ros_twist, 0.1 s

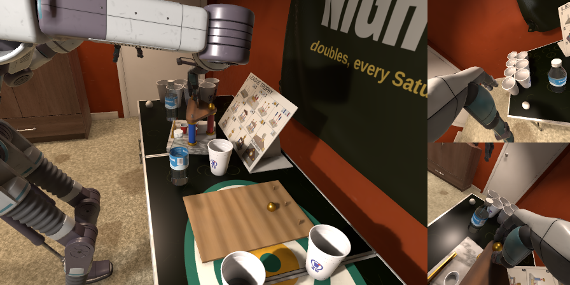R 588 278 180, 0 2 -100, 7 100 2, 28, tips 21 34 153, 34 83 154, 9 81 155. L 314 581 284, 2 2 -100, -87 -50 -3, 119, tips 21 14 152, 30 -130 154, 6 -130 154. Base. Camera 333 -846 624, 26 81 -52, 96 -28 5

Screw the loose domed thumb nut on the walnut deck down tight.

right_twist: {linear: {x: 0.005, y: -0.001, z: 0.000}, angular: {x: 0.00, y: -0.01, z: -0.15}}
right_gripper: {position: 0.015}
right_thumb: {thumb_x: 0.001, thumb_y: -0.039, thumb_z: 0.000}
right_index: {index_x: 0.000, index_y: -0.017, index_z: 0.001}
right_middle: {middle_x: 0.000, middle_y: 0.014, middle_z: 0.001}
left_twist: {linear: {x: 0.000, y: 0.000, z: 0.000}, angular: {x: 0.00, y: 0.00, z: 0.00}}
left_gripper: {position: 0.119}
left_thumb: {thumb_x: 0.000, thumb_y: 0.000, thumb_z: 0.000}
left_index: {index_x: 0.000, index_y: 0.000, index_z: 0.000}
left_middle: {middle_x: 0.000, middle_y: 0.000, middle_z: 0.000}
cmd_vel: {linear: {x: 0.000, y: 0.000}, angular: {z: 0.00}}
